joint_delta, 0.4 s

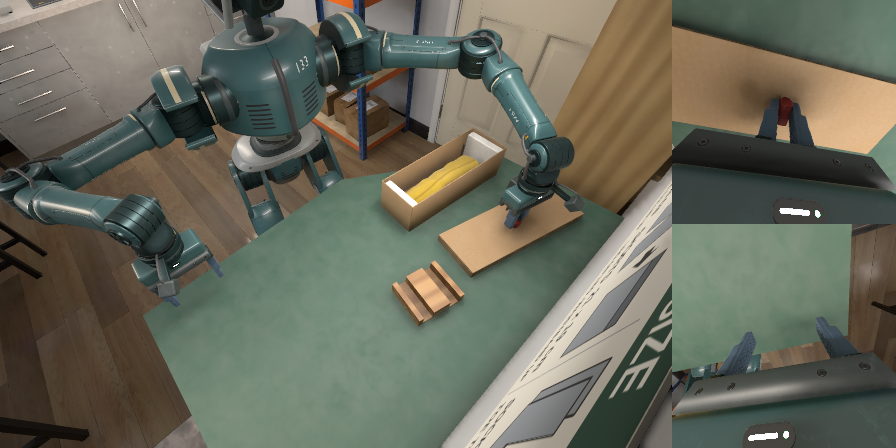R joints 92 73 -83 114 -86 98 -149, 396 -339 143, 0 0 -100, 18 -98 0, 84. L joints 94 47 -109 65 -81 76 -165, 563 375 38, 1 0 -100, -4 -100 0, 16. Torso joints 326. Base. Camera 812 -191 700, -57 23 -79, 48 88 -9

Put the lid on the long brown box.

L506502502503500507501494 B500500500
